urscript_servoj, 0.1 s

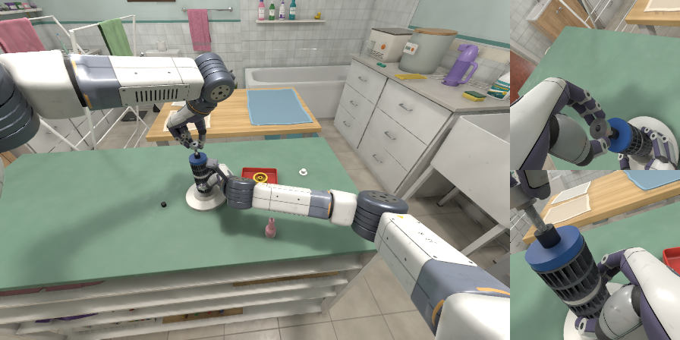R joints 62 17 -82 93 8 -52 134, 618 123 909, 27 78 -57, 94 -33 0, 49, tips 16 13 124, 24 77 125, 6 77 125, -10 43 56, -22 42 51. L joints 114 16 -110 81 83 -101 122, 617 127 1062, 0 0 -100, -44 -90 0, 22, tips 15 -27 124, 24 -63 125, 6 -64 126, -10 -43 56, -22 -42 51. Torso joints 670. Base. Camera 132 -8 1388, 74 -7 -67, -9 -100 0
servoj([1.0734, 0.2968, -1.4378, 1.6313, 0.1445, -0.9116, 2.3301]) # right
rq_move(126) # right
set_thumb([0.016, 0.013, 0.124]) # right
set_index([0.024, 0.077, 0.125]) # right
set_middle([0.006, 0.077, 0.125]) # right
set_ring([-0.010, 0.043, 0.056]) # right
set_little([-0.022, 0.042, 0.051]) # right
servoj([1.9820, 0.2834, -1.9264, 1.4113, 1.4537, -1.7702, 2.1227]) # left
rq_move(198) # left
set_thumb([0.015, -0.027, 0.124]) # left
set_index([0.024, -0.063, 0.125]) # left
set_middle([0.006, -0.064, 0.126]) # left
set_ring([-0.010, -0.043, 0.056]) # left
set_little([-0.022, -0.042, 0.051]) # left
set_torso([0.670])
set_base([0.000, 0.000, 0.0000])

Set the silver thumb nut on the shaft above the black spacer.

servoj([1.0719, 0.2951, -1.4401, 1.6263, 0.1450, -0.9105, 2.3291]) # right
rq_move(165) # right
set_thumb([0.016, 0.037, 0.120]) # right
set_index([0.023, 0.066, 0.123]) # right
set_middle([0.006, 0.066, 0.122]) # right
set_ring([-0.011, 0.043, 0.056]) # right
set_little([-0.021, 0.041, 0.051]) # right
servoj([1.9634, 0.2831, -1.9312, 1.4140, 1.4420, -1.7588, 2.1334]) # left
rq_move(236) # left
set_thumb([0.016, -0.042, 0.121]) # left
set_index([0.023, -0.057, 0.124]) # left
set_middle([0.006, -0.055, 0.123]) # left
set_little([-0.021, -0.042, 0.051]) # left
set_base([0.000, 0.000, 0.0004])
